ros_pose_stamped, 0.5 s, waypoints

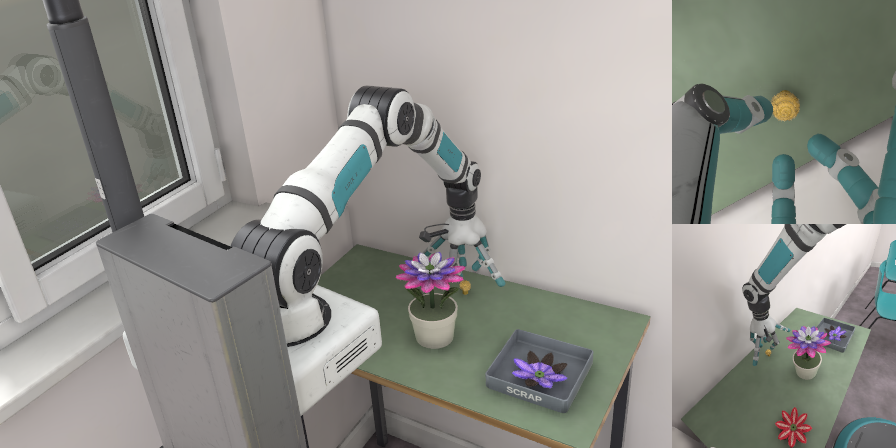R 706 93 74, 0 0 -100, 100 9 0, 38, tips 0 -27 147, 111 -36 131, 16 21 146, -16 22 146, -113 -37 129. Base. Camera -497 -713 1017, 61 63 -48, 66 -74 -12
pose: {position: {x: 0.7057, y: 0.0925, z: 0.0741}, orientation: {x: -0.676, y: -0.737, z: 0.001, w: 0.000}}
gripper: {position: 0.0376}
thumb: {thumb_x: 0.0000, thumb_y: -0.0268, thumb_z: 0.1468}
index: {index_x: 0.1113, index_y: -0.0364, index_z: 0.1306}
middle: {middle_x: 0.0158, middle_y: 0.0214, middle_z: 0.1463}
ring: {ring_x: -0.0161, ring_y: 0.0217, ring_z: 0.1463}
little: {little_x: -0.1128, little_y: -0.0369, little_z: 0.1292}
base: {forward: 0.0000, left: 0.0000, turn_left: 0.000}

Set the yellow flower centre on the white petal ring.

pose: {position: {x: 0.7063, y: 0.0932, z: 0.0263}, orientation: {x: -0.687, y: -0.727, z: -0.002, w: 0.000}}
gripper: {position: 0.0381}
thumb: {thumb_x: 0.0000, thumb_y: -0.0267, thumb_z: 0.1460}
index: {index_x: 0.1132, index_y: -0.0370, index_z: 0.1293}
middle: {middle_x: 0.0158, middle_y: 0.0219, middle_z: 0.1462}
ring: {ring_x: -0.0161, ring_y: 0.0222, ring_z: 0.1461}
little: {little_x: -0.1128, little_y: -0.0369, little_z: 0.1294}
base: {forward: 0.0000, left: -0.0002, turn_left: 0.000}
